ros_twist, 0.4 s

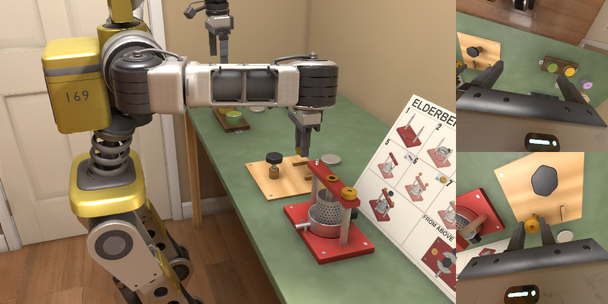R 454 -45 907, 0 0 -100, 9 100 0, 29. L 315 253 1095, 0 0 -100, 0 100 0, 110. Base. Camera 6 -936 1417, 24 85 -46, 96 -28 -3

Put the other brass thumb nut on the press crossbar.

right_twist: {linear: {x: -0.018, y: -0.098, z: 0.085}, angular: {x: 0.00, y: 0.01, z: 1.26}}
right_gripper: {position: 0.019}
left_twist: {linear: {x: 0.000, y: 0.000, z: 0.000}, angular: {x: 0.00, y: 0.00, z: 0.00}}
left_gripper: {position: 0.110}
cmd_vel: {linear: {x: 0.000, y: 0.000}, angular: {z: 0.000}}
